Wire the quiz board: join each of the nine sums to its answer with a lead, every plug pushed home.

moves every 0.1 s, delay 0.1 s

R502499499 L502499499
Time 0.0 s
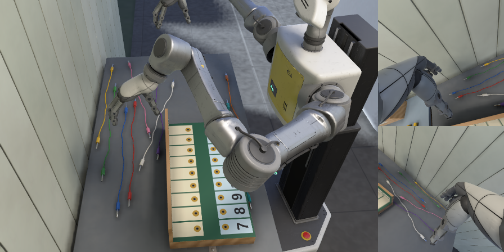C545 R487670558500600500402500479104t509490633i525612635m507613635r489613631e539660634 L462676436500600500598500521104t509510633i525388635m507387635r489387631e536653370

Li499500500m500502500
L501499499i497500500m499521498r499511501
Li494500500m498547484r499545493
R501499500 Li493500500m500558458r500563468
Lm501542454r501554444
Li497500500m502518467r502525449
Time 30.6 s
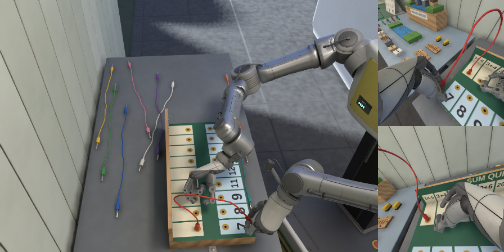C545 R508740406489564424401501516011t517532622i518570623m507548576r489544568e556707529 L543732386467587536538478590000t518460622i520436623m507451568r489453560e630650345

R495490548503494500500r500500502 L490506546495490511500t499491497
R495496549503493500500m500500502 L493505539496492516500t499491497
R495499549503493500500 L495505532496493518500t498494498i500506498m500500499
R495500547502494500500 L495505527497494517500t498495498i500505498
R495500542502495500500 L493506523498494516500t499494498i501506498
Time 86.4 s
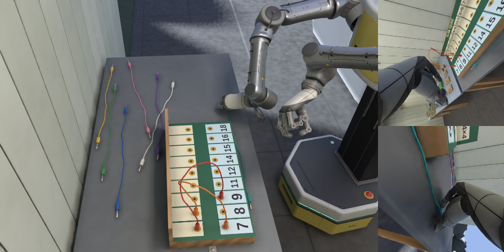C545 R546764543491570571400495492010t517532622i518570624m507547580r489544572e586678579 L585701437512571430597505522011t517469622i518430624m507453580r489457571e658622424

Rt500499500
hold
Rt500501500i500498500
Rt500504500i500495500
hold
Rt501504500i501495500
R500500501t501504500i501495500
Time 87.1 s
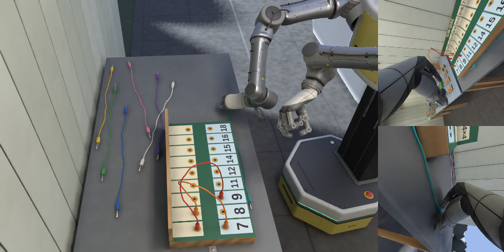C545 R546764543491570570400495492007t517533622i518566624m507547580r489544572e586678579 L585701436512571430597505522011t517469622i518430624m507453580r489457571e658622424

Rt501504500i501495500
Rt501504500i501495500
Rt500499500i501494500
Rt500502499i500497498r500500499
Rt500504499i500494497m500500497r500500497
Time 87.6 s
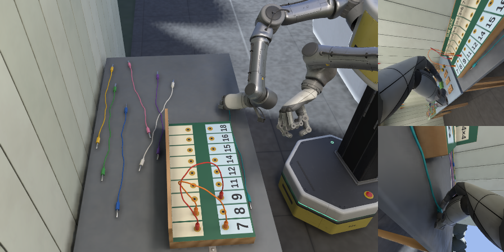C545 R545764542491570570400495492003t517536622i519563625m507547580r489544571e586677579 L585702436512571430597505522011t517469622i518430624m507453580r489457571e658622424

Ri501495497
Rt500505499m500500496r500500497
Rt500505499m500500497r500500497
Rt500505499m500500497r500500497
Rm500500497r500500497
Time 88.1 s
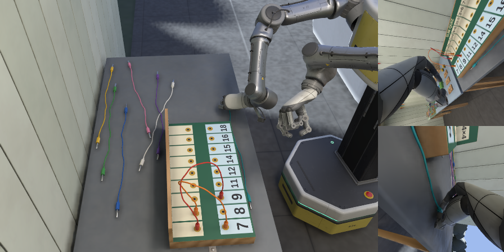C545 R546764543491570570400495492001t517537622i519562624m507547575r489544566e586678579 L585701436512571430597505522011t517469622i518430624m507453580r489457571e658622424

hold
Rt500504499m500500497r500501497
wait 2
R501494502t500507498i501493497m500501498r500501499 L499501506
R501486504t501509497i502491496r500501499 L496503512500501500500
R500477511t500508497i501492496m500501498r500501498 L494505519
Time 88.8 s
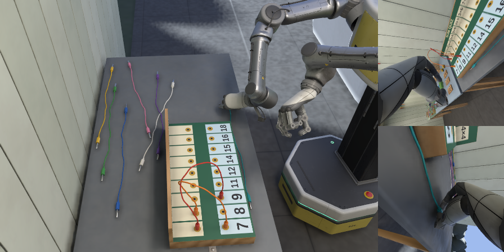C545 R546761543491570570400495492001t518537622i519562624m507548570r489545562e585675581 L584703439512571430598505521011t517469622i518430624m507453580r489457571e656623425

R501472518t500505498i500495498m500501498r500501498 L492506524500501500500
R500466527500501500500t500504499m500501499r500501499e494477529 L489509531500502500500
R500463534t500506498i501495498 L487512536500503500500
R500464541500501500500t500507498i501493497 L486513539
R501468545500502500500t500508498 L485513540500502501500
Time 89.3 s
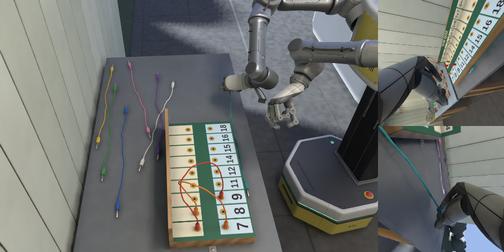C545 R546744558491571570400495493002t517537622i519562624m507549568r489546561e583660598 L577708455510571430598505518011t517469622i518430624m507453580r489457571e641625436

R501476549t501509497i502492496 L486513540500503500500
R501483553t501510497i502491496m500500499 L486513540500503500500
R501491555t501510497 L486514539500503500500
R500496555501502500500t500509497 L485514539500503500500
R500498555t501508497i501492496 L485513539500503501500
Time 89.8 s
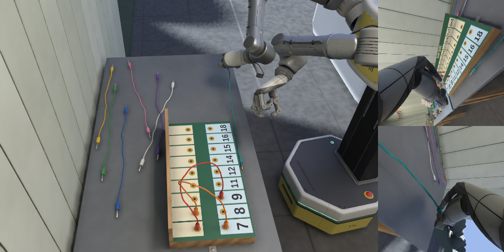C545 R546736587492571570400495494001t518538622i519562624m507549567r489546561e586650623 L569716477507570429599504513011t517469622i518430624m507453580r489457571e625631453

R501499555t500505498i500495498 L486513539500503501500
R502499554500501500500t500504498i500496498m500500501 L486513538500503500500
R501499554m500500502r500500501 L486513538500503500500
R501502554501501500500r500499501 L486514538501503501500
R501506553t500505499i501495498 L486514538501503501500
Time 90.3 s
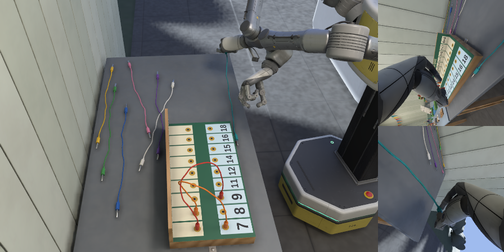C545 R547737617493571571400495496002t518537622i519562624m507549569r489546561e595647648 L561724499503570429600505509011t517469622i518430624m507453580r489457571e615639472

R501511551500501500500t500506499i501494498 L486514537
R501516549500501500500t500504499i501496499 L486513536500503500500
R501521544500501500500i501496498 L487512534
R501522536500501500500t500505498i501495498 L489511530501503501500
R501519527t500505498 L491509524
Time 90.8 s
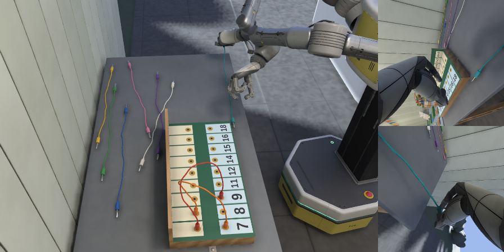C545 R547747642495571570400495498002t517537622i519563624m507549569r489546562e604651664 L553731519500570429600504505011t517469622i518430624m507453580r489457571e610648489

R501515520i501494497 L493506518500502501500
R501511515t500504499i500496498 L496504513
R502508511t500504499 L498503509
R502504506t500504499m500499501r500500501 L499501505
R501502503 L500500503501501500500
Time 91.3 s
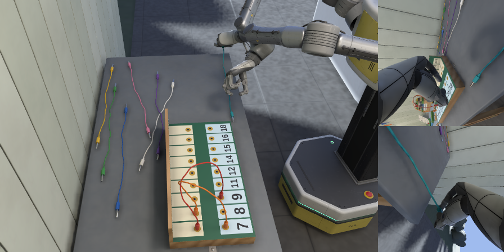C545 R547754651495571571400495498002t517537622i519563624m507548569r489546562e606654667 L550734526499570429600505503011t517469622i518430624m507453580r489457571e609651496

R501500501 L500500501
R501499500
hold
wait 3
R501498498 L502499498
hold
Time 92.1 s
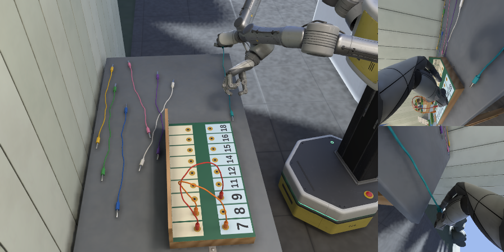C545 R547754651495571571400495498002t517537622i519563624m507548570r489546563e606654667 L550734526498571429600505502011t517469622i518430624m507453580r489457571e609651496

L501499498
hold
hold
L501506500
L501514501
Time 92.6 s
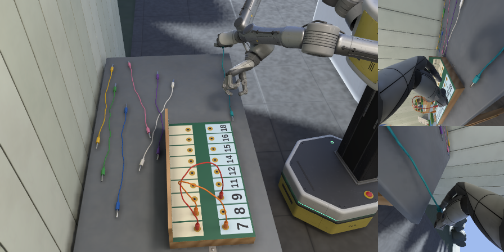C545 R547754651495571571400495498002t517537622i519563624m507548570r489546563e606654667 L550735526498571429600505502011t517469622i518430624m507453580r489457571e608652496

L500521502
L499526503500499500500
L500533503
L500537503
L500536502
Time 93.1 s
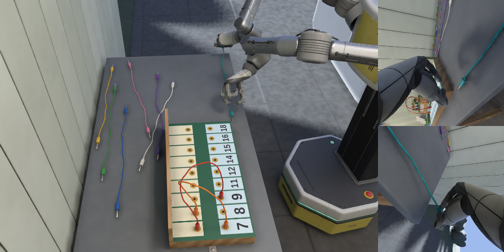C545 R547754651495571571400495498002t517537622i519563624m507548570r489546563e606654667 L549752528500570429600504504011t517469622i518430624m507453580r489457571e607664501

L500531502500500501500
L501523500
L502517500
L502510500
L501505499
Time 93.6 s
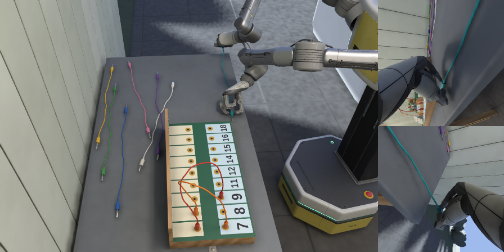C545 R547754651495571571400495498002t517537622i519563624m507548570r489546563e606654667 L549764529499570429600505504011t517469622i518430624m507453580r489457571e607674505

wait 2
R501499499 Lt500500501
Li500499500
L501501499t500499501i500502500
Lt501496501i501505500
Rt500505498 L501500499
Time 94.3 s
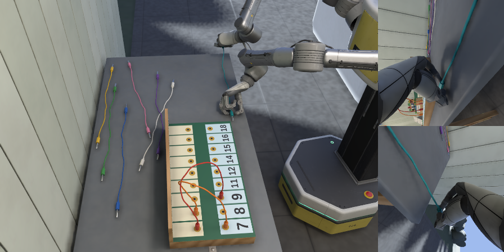C545 R547754651495571571400495498002t517537622i519563624m507548570r489546563e605654667 L549764529499570429600505504011t516469622i518431624m507453580r489457571e607674505

Lt501495500i501505500
Lt501494500i500505500
Rt500504499 Lt501494500i500505500
Lt501495500i500506500
Lt500498500i500501500
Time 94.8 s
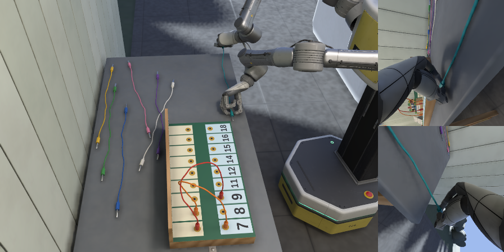C545 R547754651495571571400495498002t518537622i519563624m507548570r489546563e605654667 L548764529499570429600505504003t517464623i519437625m507453580r489457571e607674505

Rt500504498 Lt500497499i501504498m500500499r500500499
Rt500504498 Lt500495498i501506497m500500497r500500497
Rt500504499 Lm500500496
Rt500505499 Lt500494498r500500497
R501498499t500505499 L502500499t500493498i501506497m500500497r500500497
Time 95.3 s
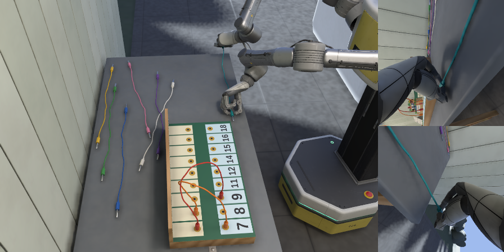C545 R547754651495571571400495498002t517537622i519563624m507548570r489546563e606654667 L548764529499570429600505504002t517464622i519438624m507453577r489456569e607674505

R501493497t500505499 L502494499501500500500t501490497i502510495m500500497r500500497
R500488494498501501500t500504498 L502487499502499500500t501490497m500500497r500500497
R499485486495501501500t500504498 L503478494505498502500t501492497i502508496m500500497r500499497
R498486478492501501500t500504498 L505474489508497504500t500495499i501505498m500500497r500499497e499481475
R495488469488502502500t500505499 L505470484511496505500t500495499m500500497e500479466
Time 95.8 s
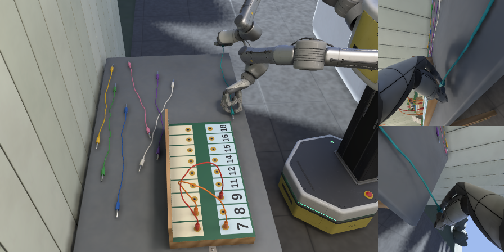C545 R546749646495574567400494499002t518537622i519563624m507548570r489546563e606651667 L549758527499574433600507506001t517463622i519438624m507453572r489456564e607667498

R493490463485503502500t500505499 L505471481514495505500t500494498m500499497r500499498e503476460
R493492460484503502500t500505499 L505471479515494506500t501493498i501507497e505477459
R493494459484502502500t500505498i501495498 L506471479515494506500t501492497i501508496m500499498r500499498
R493495459484502502500t499506498i501494498m500501499r500500499 L507474478515494506500t501491497i502509496r500499498
R493494459483503502500t499507497i501493497 L507478477516494506500t501490496i502510495
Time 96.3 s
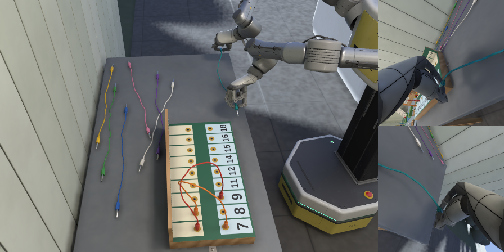C545 R542746625494590544401491506002t518537622i519563624m507548570r489546563e603651663 L551743518495589455597514518002t517463622i519438624m507452568r489454561e610654475

R493494459483503503500t500508497m500501498r500501498 L507483475516494506500t501490497
R493495459483503503500t500509497i502492496 L508487472515494506500t501491497i501508496
R493495459483502502500t500510497i502491496 L510492470515494506500t501492498
R493495459483502502500t500510497 L510496469515494506500t500495499i500504498
R494495460483503503500t500509496 L510498467515494506500r500500501
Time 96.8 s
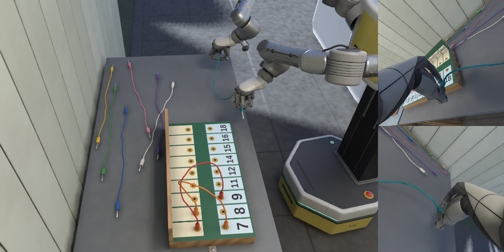C545 R537744601492599515402490515001t518538622i519562624m507549568r489547561e599654659 L555737505488598482593518533002t517463622i520439624m507452568r489454560e619650450

R494495460484503503500t500509496 L511500466516494506500m500500501
R494495459484502503500t500509496 L511500467516495506500m500500502r500500502
R493496459483502503500t500509497 L511501466515495506500
R493496459483503503500t500509497e490510485 L511501467515494507500
R494496460483503502500t500509497 L510501467515494507500
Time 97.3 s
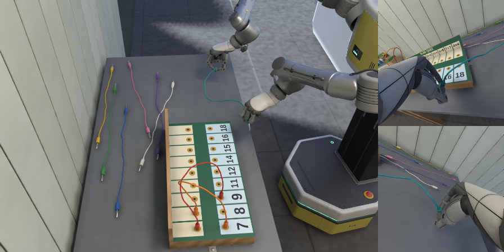C545 R532742578487598484403491523001t518538622i519562624m507549568r489547561e594659652 L559737487477597509586516548002t517463622i519438624m507452570r489454562e636654426

R493496460483503502500t500509497 L511501466516495506500
R493497459483502503500t500509497 L511501467516495506500
R494497459484502503500t500509497 L511501468515494507500
R494497460484503503500t500509496 L510502468515494507500
R493497461483503503500t500509496 L510502468515495506500
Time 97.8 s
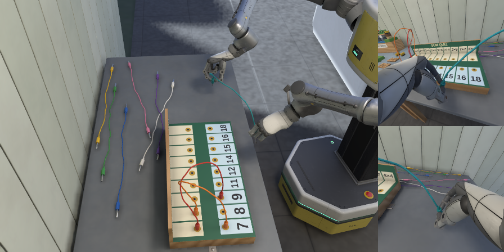C545 R527740554482588456405495530001t518538622i519562624m507549568r489547561e589667644 L564737470464587533579510561002t517463622i519438624m507452570r489454562e657660409

R494498462484503503500t500509497 L510501469515495506500
R495498468486502502500t500509497 L509501474513495506500
R496498473489502502500t500509497 L508501479510496505500e520504492
R497499481491502502500t500510496 L506500486507497503500
R498498488494501502500t500508497i501493497 L504500491505498502500
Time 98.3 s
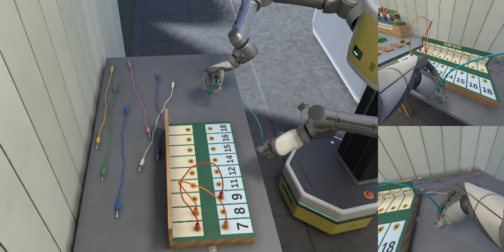C545 R523739535476574437406500535002t518538622i519562624m507549568r489547561e586676636 L567738456452573549573502569002t517463622i519438624m507452570r489454562e672662402

R499499495497500501500t500507498 L502500496
Rt500504499i500496499 L501499499
Rt500504499m500500501r500500501
Rt500504498m500499501r500499501
Rt500504498m500499502
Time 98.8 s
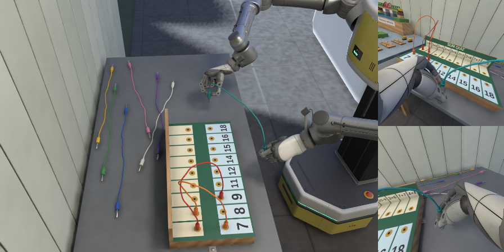C545 R523739532475571434406500535002t518537622i519563624m507549568r489546561e586678635 L568738454451571550572500570002t517463622i519438624m507452570r489454562e673663402

hold
R501499502 L501499502
R501499503 L500499503
hold
hold
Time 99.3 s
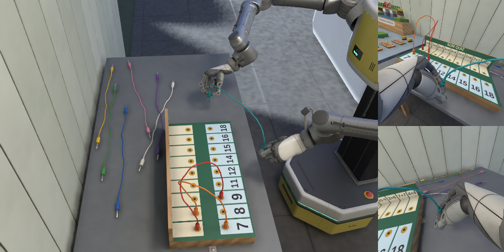C545 R523739533475571434406500535002t518537622i519563624m507548570r489546562e586678635 L568738455451571550572500570002t517463622i519438624m507452570r489454562e673663402

Rt500505499r500500501
Rt500505499
Rt500505499 B501501501
Rt500504499 B506507504
Rt500504499 B515516508
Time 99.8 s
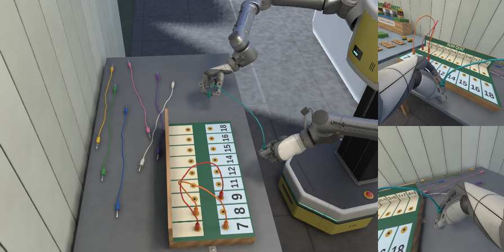C545 R522738531475571434406500535002t517537622i519563624m507548570r489546562e585678633 L568738454451571550571500570002t517463622i519438624m507452570r489454562e673663400

Rt500504498 L500501498501500500500 B524526513
Rt500504498 B531534519
Rt500504498 L500501497 B536541522
Rt500505499 B540545524
Rt500505499 B541546525
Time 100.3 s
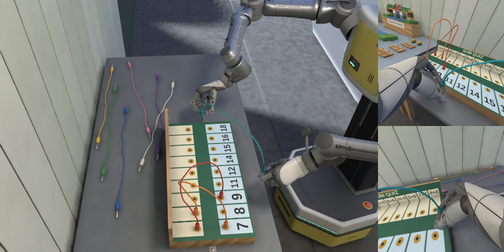C545 R512739495480571432404500528002t517537622i519563624m507548570r489546562e567678602 L562738421447571547566500575002t517463622i519438624m507452570r489454562e672663375

Rt500505499 B540545525
Rt500504499 B537542522
Rt500504499 B532536519
Rt500504499 B525528516
Rt500504498 B516518511
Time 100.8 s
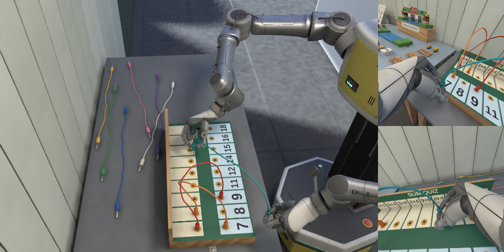C545 R504739453486571431402500521002t517537622i519563624m507548570r489546562e551677566 L560739383444571543560499580002t517463622i519438624m507452570r489454562e673663348

Rt500504498 B507509505
Rt500504499
Rt500505499
Rt500505499
Rt500504499
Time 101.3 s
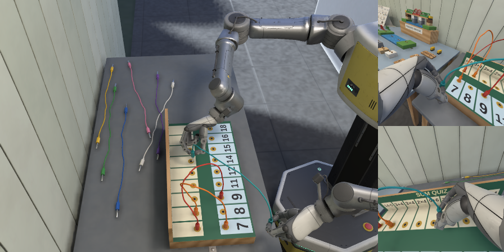C545 R504738450486571431402500520002t517537622i519563625m507548570r489546562e549678562 L561738381443571542559500580002t517463622i519438624m507452570r489454562e673663345

Rt500504498
Rt500504498
Rt500504498
Rt500504499
Rt500504499
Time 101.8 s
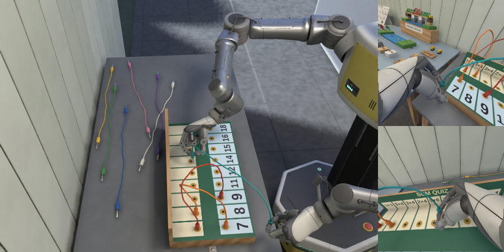C545 R504739450486571431402500520002t517537622i519563624m507548570r489546562e549678561 L561738381443571542559500580002t517463622i519438624m507452570r489454562e673663345

Rt499504499
Rt500505499
Rt500505499
R501499499t499504499i501495498 L499499502
R500500494t499504498 L496499503
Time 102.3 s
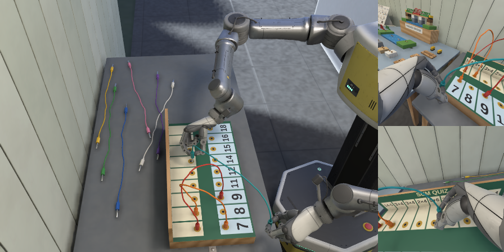C545 R504739449486571431402500520002t517537622i519563625m507548570r489546562e549678561 L560738381443571542559500580002t517463622i519438624m507452570r489454562e673663345

R500500486t499504498 L492499503
R501500478t499504498 L487500502
R502500469t499505499 L482501501
R504500460t499505499 L478500500
R505500457t500505498 L476500500
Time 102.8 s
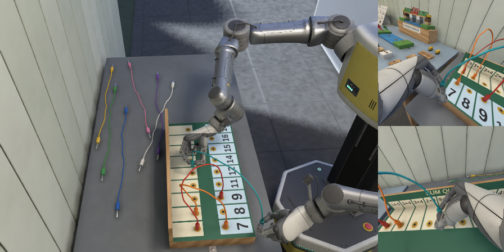C545 R504739435487571431402500519002t517537622i519562624m507548570r489546562e549680547 L552739381444571542560500580002t517463622i519438624m507452570r489454562e666665346

R504500460t500506498i501494497m500500499r500500499 L478500499
R504499467t500507497i501493496 L481499499
R504499474t500508498i501492496m500501498r500501498 L485499500
R503499480t500507498i501494497 L489499501
R502499486t500505499i501496499 L492499501
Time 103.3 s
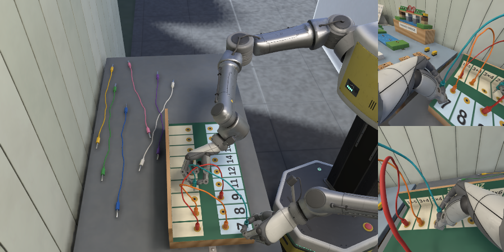C545 R505740417486571431402500520002t517537622i519562624m507549568r489546561e550682530 L542739380444571542560500580002t517463622i519438624m507452570r489454562e658666349

R501499491t500505498m500500501r500500501 L495499501
R501499495t499504498 L497499501
R501499498t499504499i500496498m500499502r500499502
Rt499504499 Le495497502
R501498501t499505499
